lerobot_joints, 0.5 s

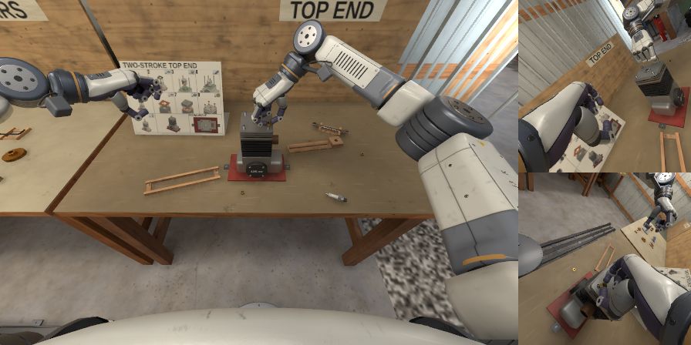R joints 88 20 -74 64 116 -86 -64, 588 -26 228, -1 2 -100, -34 94 2, 2, tips 18 34 106, 18 58 108, 6 44 64, -10 42 58, -21 41 52. L joints 96 77 -89 104 123 -35 -33, 581 279 292, 35 -36 -87, -61 62 -50, 20, tips 17 -22 106, 17 -71 108, 6 -43 74, -10 -40 66, -21 -39 59. Torso joints 699. Base. Head 0 50. Camera 127 0 565, 64 0 -77, 0 -100 0
{"right_j1.pos": 88.0, "right_j2.pos": 19.6, "right_j3.pos": -74.2, "right_j4.pos": 63.7, "right_j5.pos": 116.3, "right_j6.pos": -86.5, "right_j7.pos": -64.4, "right_grip.pos": 2, "right_thumb_x.pos": 17.7, "right_thumb_y.pos": 33.9, "right_thumb_z.pos": 106.1, "right_index_x.pos": 18.4, "right_index_y.pos": 57.7, "right_index_z.pos": 107.8, "right_middle_x.pos": 6.2, "right_middle_y.pos": 44.2, "right_middle_z.pos": 64.1, "right_ring_x.pos": -10.4, "right_ring_y.pos": 41.6, "right_ring_z.pos": 58.1, "right_little_x.pos": -21.5, "right_little_y.pos": 41.0, "right_little_z.pos": 52.3, "left_j1.pos": 96.1, "left_j2.pos": 76.6, "left_j3.pos": -88.6, "left_j4.pos": 103.6, "left_j5.pos": 123.4, "left_j6.pos": -34.6, "left_j7.pos": -33.0, "left_grip.pos": 21, "left_thumb_x.pos": 16.7, "left_thumb_y.pos": -22.4, "left_thumb_z.pos": 106.3, "left_index_x.pos": 16.7, "left_index_y.pos": -71.3, "left_index_z.pos": 107.7, "left_middle_x.pos": 6.3, "left_middle_y.pos": -43.1, "left_middle_z.pos": 73.8, "left_ring_x.pos": -9.9, "left_ring_y.pos": -39.8, "left_ring_z.pos": 66.2, "left_little_x.pos": -21.0, "left_little_y.pos": -39.4, "left_little_z.pos": 59.3, "t1.pos": 698.9, "forward.pos": 0.0, "left.pos": 0.0, "turn_left.pos": 0.0, "pan.pos": 0.0, "tilt.pos": 50.4}

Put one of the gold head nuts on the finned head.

{"right_j1.pos": 87.4, "right_j2.pos": 19.8, "right_j3.pos": -74.2, "right_j4.pos": 64.2, "right_j5.pos": 116.0, "right_j6.pos": -86.0, "right_j7.pos": -64.4, "right_grip.pos": 0, "right_thumb_x.pos": 17.9, "right_thumb_y.pos": 36.2, "right_thumb_z.pos": 104.7, "right_index_x.pos": 19.1, "right_index_y.pos": 54.8, "right_index_z.pos": 106.0, "right_middle_x.pos": 6.2, "right_middle_y.pos": 44.2, "right_middle_z.pos": 64.0, "right_ring_x.pos": -10.1, "right_ring_y.pos": 41.5, "right_ring_z.pos": 58.3, "right_little_x.pos": -20.9, "right_little_y.pos": 40.6, "right_little_z.pos": 52.5, "left_j1.pos": 96.1, "left_j2.pos": 76.5, "left_j3.pos": -88.6, "left_j4.pos": 103.6, "left_j5.pos": 123.4, "left_j6.pos": -34.6, "left_j7.pos": -33.0, "left_grip.pos": 21, "left_thumb_x.pos": 17.2, "left_thumb_y.pos": -21.7, "left_thumb_z.pos": 106.6, "left_index_x.pos": 16.1, "left_index_y.pos": -72.1, "left_index_z.pos": 107.5, "left_middle_x.pos": 6.3, "left_middle_y.pos": -43.2, "left_middle_z.pos": 73.9, "left_ring_x.pos": -9.9, "left_ring_y.pos": -39.8, "left_ring_z.pos": 66.2, "left_little_x.pos": -20.8, "left_little_y.pos": -39.4, "left_little_z.pos": 58.8, "t1.pos": 698.9, "forward.pos": 0.0, "left.pos": 0.0, "turn_left.pos": 0.0, "pan.pos": -0.1, "tilt.pos": 50.4}
